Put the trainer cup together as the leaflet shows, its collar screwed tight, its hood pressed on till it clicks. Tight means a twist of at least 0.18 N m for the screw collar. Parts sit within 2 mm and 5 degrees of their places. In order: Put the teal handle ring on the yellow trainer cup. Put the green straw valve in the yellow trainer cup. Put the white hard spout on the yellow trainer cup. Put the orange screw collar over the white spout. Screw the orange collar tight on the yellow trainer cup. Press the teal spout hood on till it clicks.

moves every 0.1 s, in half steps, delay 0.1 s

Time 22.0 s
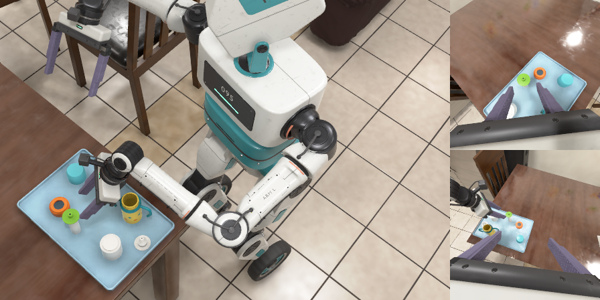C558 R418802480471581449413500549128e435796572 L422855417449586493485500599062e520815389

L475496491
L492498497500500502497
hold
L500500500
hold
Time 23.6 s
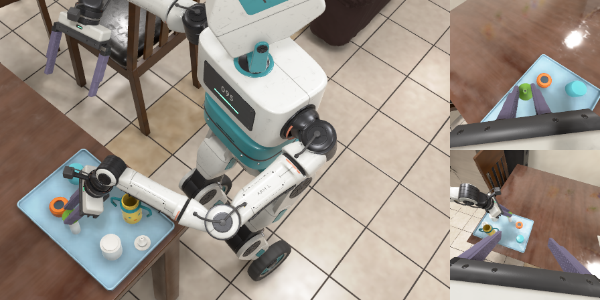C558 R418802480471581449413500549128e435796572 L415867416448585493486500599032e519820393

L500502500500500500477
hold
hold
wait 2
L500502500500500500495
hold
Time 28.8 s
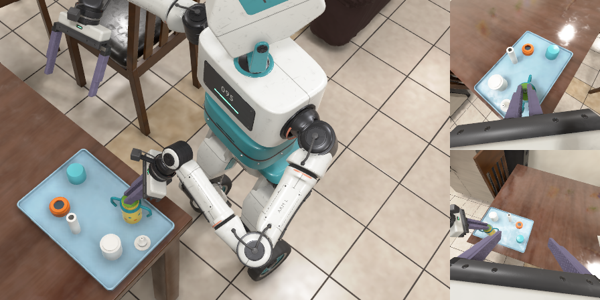C558 R418802480471581449413500549128e435796572 L455865429448585496493500600026e539827378

hold
hold
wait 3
L502472498500508500500
L507452489500518498513
L520468460500528496500
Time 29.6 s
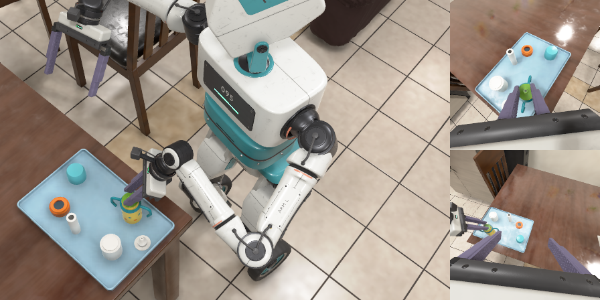C558 R418802480471581449413500549128e435796572 L456859427448586499499501600030e540824376

L533498432500536496525
L541518417502540496500
L544530419501540494530
L534548438499534494500
L520564462498526496500
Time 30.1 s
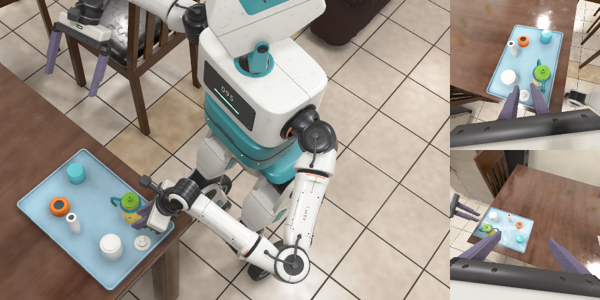C558 R418802480471581449413500549128e435796572 L466867407456588517535500594030e562822366

L512568483498518498500
L505558493500510500500
L502534498500504500500
L500512500
hold
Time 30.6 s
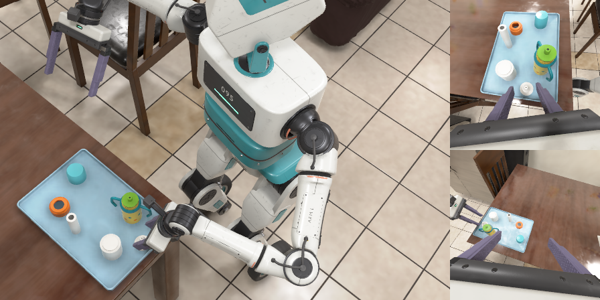C558 R418802480471581449413500549128e435796572 L467877406457588520542500591060e566825367

hold
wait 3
L492516505500500500490
L485534510500500500486
L487538509
L493532507
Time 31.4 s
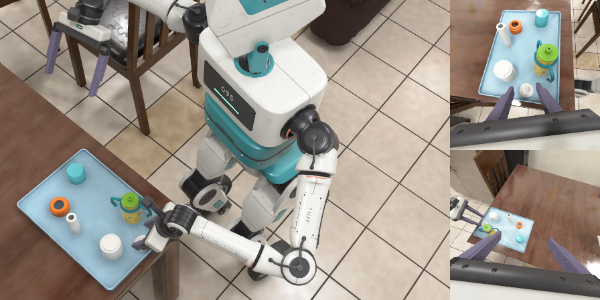C558 R418802480471581449413500549128e435796572 L464883407457588520542500591060e564828369

L496528502
L498528500
L500526500
L500524500
hold
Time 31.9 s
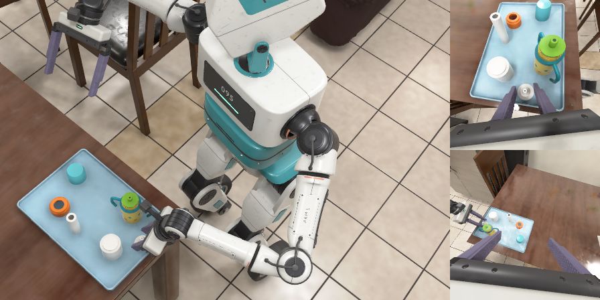C558 R418802480471581449413500549128e435796572 L464889408457588520542500591046e564831370

L500504500
L500500500
L500500500500500500477
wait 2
L500500500
hold
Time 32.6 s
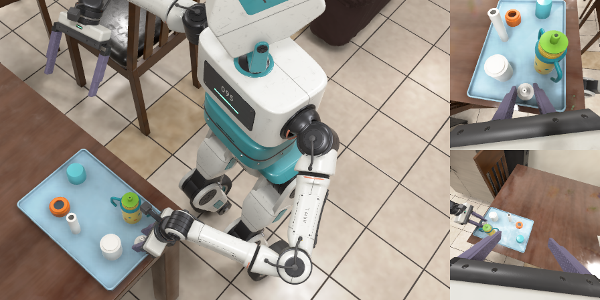C558 R418802480471581449413500549128e435796572 L464890408457588520542500591027e564831370

hold
hold
L500500500500500500495
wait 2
L500470500500498500500
L498438502500496500500
L495418513500494498500
L488412523500490498500
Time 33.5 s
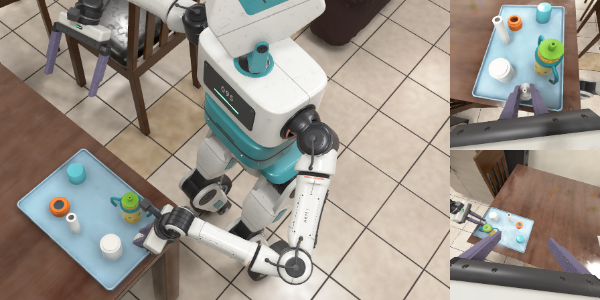C558 R418802480471581449413500549128e435796572 L463879409457588518539500592026e562828369

L484408534500486500500
L482412536500486500500
L485428532500488500500
L488450523500492500500
L493474513500496500500
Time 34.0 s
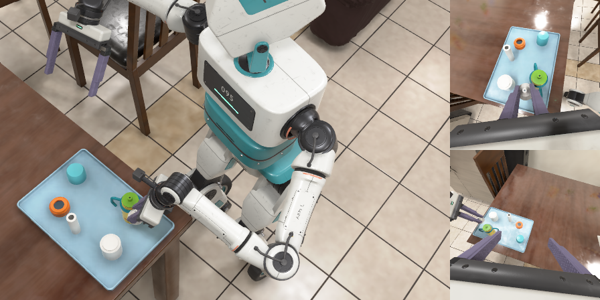C558 R418802480471581449413500549128e435796572 L460858417455588513528500596026e550821369

hold
L500500500
hold
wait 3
L490502521
L482504542
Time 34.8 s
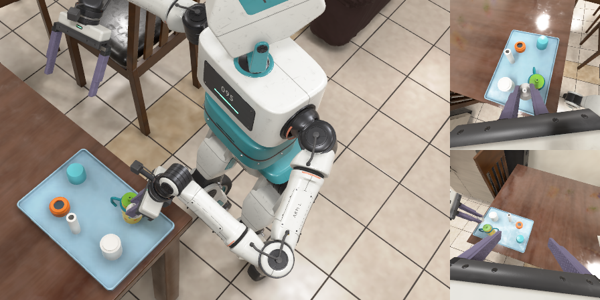C558 R418802480471581449413500549128e435796572 L459857418455588513528500596026e548821370

L477504551
L479508549
L487514532
L495520511
L500524502
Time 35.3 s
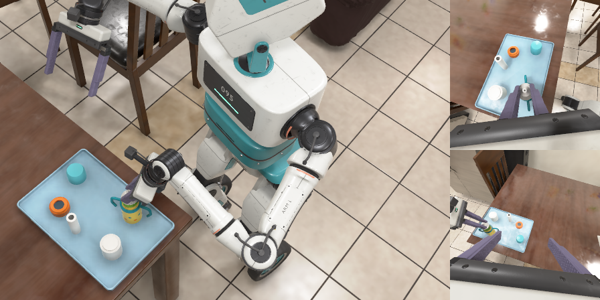C558 R418802480471581449413500549128e435796572 L455861429455589513528500596026e540822375

L502520498
L500510498
L500504500
hold
hold
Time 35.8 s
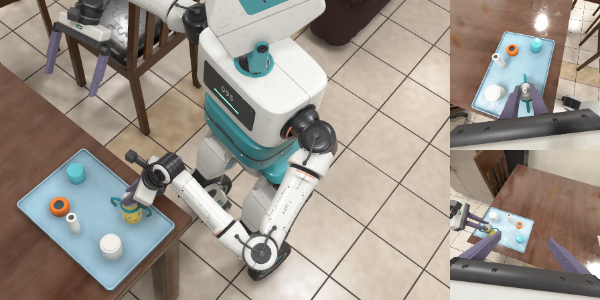C558 R418802480471581449413500549128e435796572 L455864429455588513528500596026e541824375

L500500500500500500518
hold
hold
hold
hold
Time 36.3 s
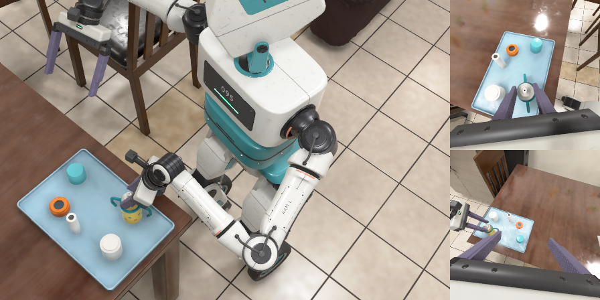C558 R418802480471581449413500549128e435796572 L455864429455588513528500596044e541824375

hold
R496526484506498497497 L498470500502500504500
R490552467512496495492 L498444500503500512506
R487570455515494494500 L504450498506500519500
R485580449517492494496 L513476495509502529521
R484584447517492494500 L525518491510502539500
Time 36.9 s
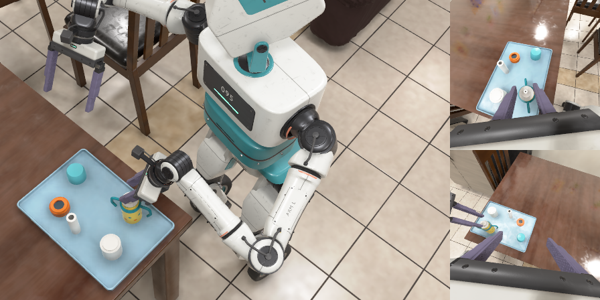C558 R414819469479588458410499544116e430801562 L456855428440578518528500596051e549824371

R486584447519494494495 L535554488513502547536
R486582447519494494500 L543568487515502551500
R484584447517492494495 L545564487513502549508
R484584447517492494500 L537552492510504539500
R482582448517492494496 L526538495509504529500
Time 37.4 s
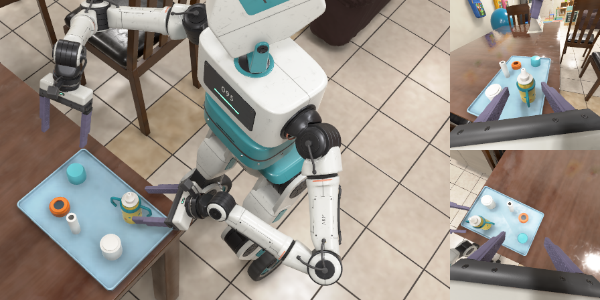C558 R410840456487595472407498538106e426808543 L466870425416548527530500595088e590838374

R482582448517492494500 L514520499506502517500
R484584447517494494495 L506506499
R484582447517494494500 L500500500
R482582448517492494495
R482580448517492494500
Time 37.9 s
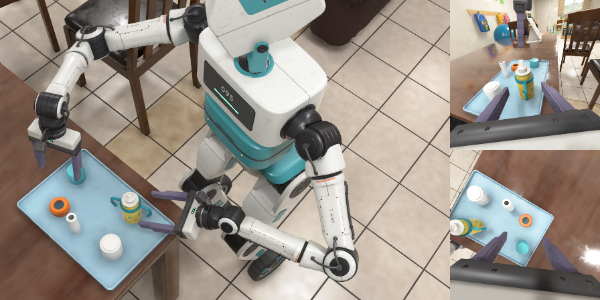C558 R406863442496599489405499530092e427813520 L468873425413540528531500595088e596839376

R483576450515494494500
R485562457512494497500
R489546469510496499500
R494522485
R497506494500500502497
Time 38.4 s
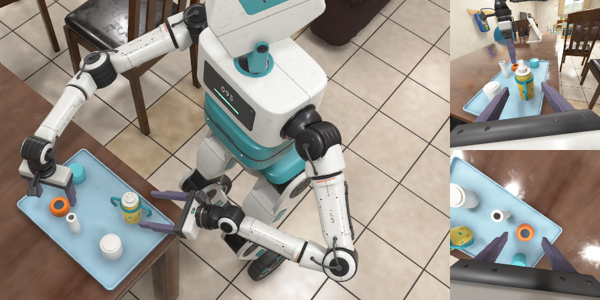C558 R403878433500600501403500526092e433814501 L468872425413540529531500595088e595839376

hold
hold
R500500498500500498497
hold
R500498500
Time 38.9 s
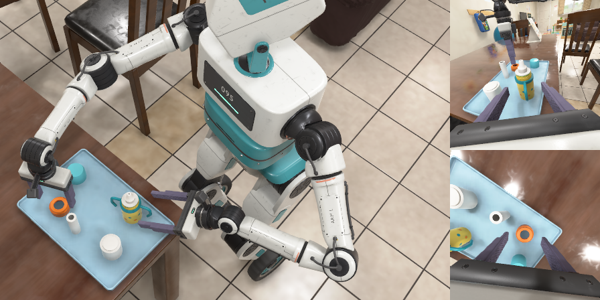C558 R403878432500600500403500526089e433814501 L468872425413540529531500595088e595839376

hold
hold
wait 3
R500524502500500500490
R502548502500500500487
R502550502
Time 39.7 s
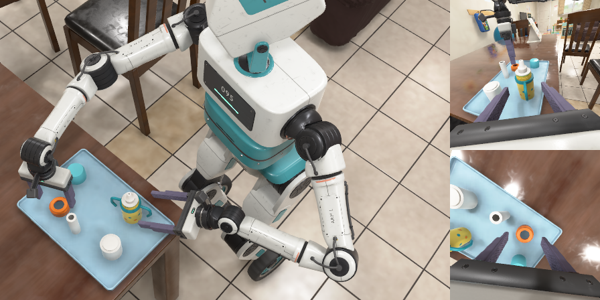C558 R403881433500600500403500526089e434816501 L468872425413540529531500595088e595839376

R500538500
R500534500
R500530500
R500518500
hold
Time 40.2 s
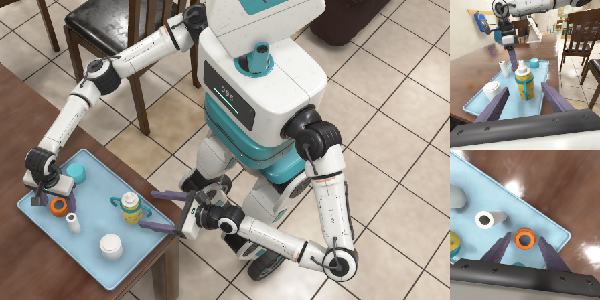C558 R403892433500600500403500526076e435819500 L468872425413540529531500595088e595839376

hold
R500500500500500500470
hold
hold
hold
hold
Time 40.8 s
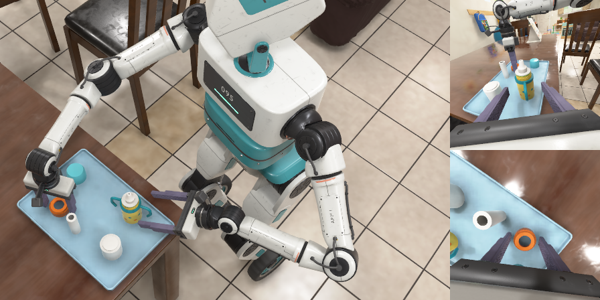C558 R403892433500600500403500526057e435819500 L468872425413540529531500595088e595839376

hold
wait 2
R508472499500482500500
R518444500500462500500
R544432497500458500500
R570434497500460500500
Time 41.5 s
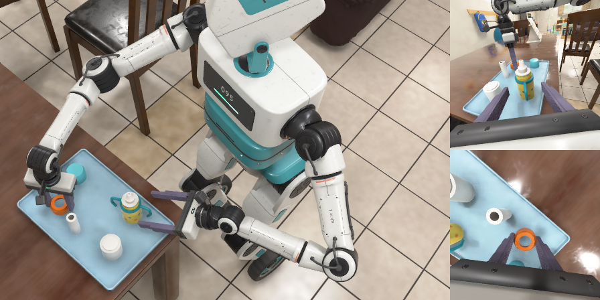C558 R408882432500600500400500504057e433816503 L468872425413540529531500595088e595839376

R582436497500460500500
R582436497502460498500
R582436495502460498500
R584436493502460498500
R586434493500460498500e495448487
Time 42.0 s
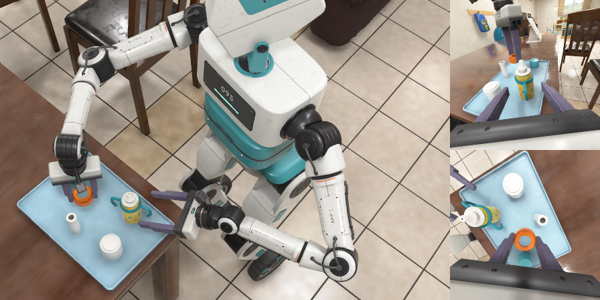C558 R430864431499600500406499467057e431811505 L468872425413540529531500595088e595839376

R586434495500460498500e494432485
R584434497502462498500e500434482
R582440495502460498500e505436475
R572458494502460498500e508448481
R558484496500462498500e510474479
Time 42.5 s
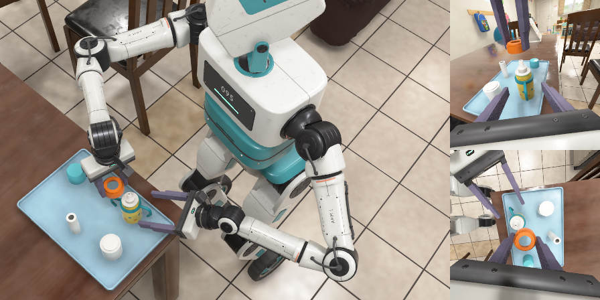C558 R450849429499600500423499436057e431794500 L468873425413540529531500595088e595839376

R534516498500466498500
R512536499500474500500
R502528498500486500500
R500510500
hold
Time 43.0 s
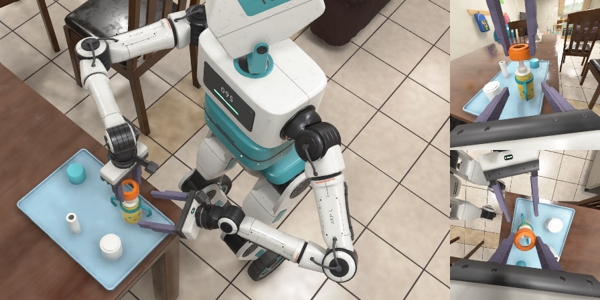C558 R457853429500600500440500420057e432796499 L468872425413540529531500595088e595839376

hold
hold
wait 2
R500526498 L479518506e484526520
R500550498 L455536515500500500495e466554538
R500552498 L446544518e457562545
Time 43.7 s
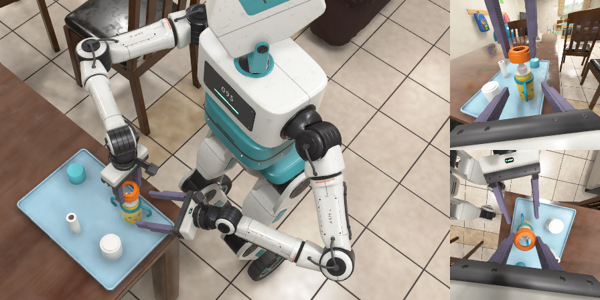C558 R457860429500600500440500420057e432798499 L462878427413540529531500595088e592845380

R500540500 L445540516498498500488e454552539
R500528500 L451530515e455536529
R500524500 L459522512500500500482e462522518
R500522500 L477512507
R500520500
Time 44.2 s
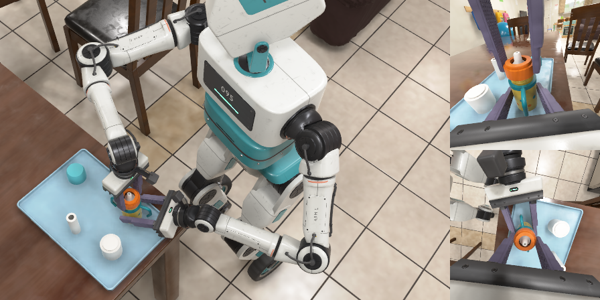C558 R457866429500600500440500420057e432802499 L452884430413540528531500595062e581853387

hold
hold
hold
L500500500500500500484
hold
hold
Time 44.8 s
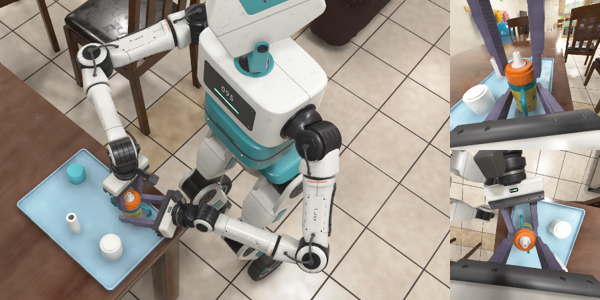C558 R457868429500600500440500420057e432803499 L452884430413540528531500595062e581854387

hold
R500504498
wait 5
R500504498500546500500
R498504500500592500500
R498504500500608500500
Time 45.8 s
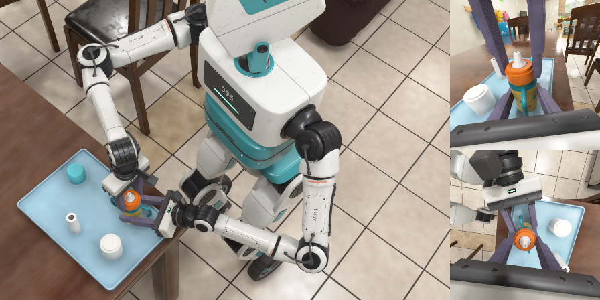C558 R457868429500600500423500437057e432804499 L452884430413540528531500595057e581854387

R498504500500610500500
R500504500500610500500
R500504500500610500500
R500504500500610500500
R500504500500610500500
